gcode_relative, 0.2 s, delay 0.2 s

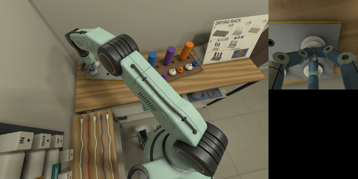R 558 366 878, 0 2 -100, 72 69 2, 6, tips 0 -10 146, 10 6 146, -10 6 146. Base. Head -14 64. Camera 32 195 1507, 42 -11 -90, -25 -97 0

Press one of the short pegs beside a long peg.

G91 G1 X-0.1 Y0.0 Z-5.5 A0.0 B0.0 C0.0 S13.1
M100 (thumb) 0.0 1.8 -1.9
M100 (index) -3.8 -0.8 -3.9
M100 (middle) 2.8 -1.8 -3.9
